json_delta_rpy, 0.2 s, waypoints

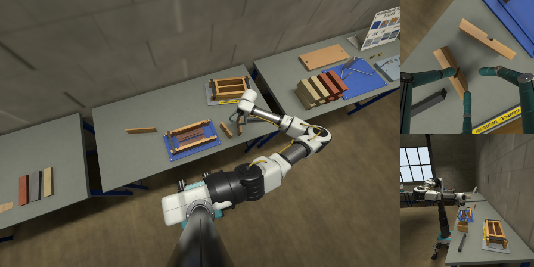R 434 -417 109, 1 1 -100, 95 30 1, 48, tips 0 -31 200, 26 15 200, -26 15 200. Base. Camera 28 -27 1155, 35 -10 -93, -28 -96 0

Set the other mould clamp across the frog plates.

{"arm": {"position": {"x": 1.2, "y": -76.6, "z": -3.0}, "rotation": {"roll": -0.4, "pitch": 0.2, "yaw": -11.5}, "thumb": {"thumb_x": 0.0, "thumb_y": -0.4, "thumb_z": 0.1}, "index": {"index_x": -0.1, "index_y": 0.0, "index_z": 0.1}, "middle": {"middle_x": 0.1, "middle_y": 0.0, "middle_z": 0.1}}, "base": {"forward": 0.0, "left": -0.1, "turn_left": 0.0}}
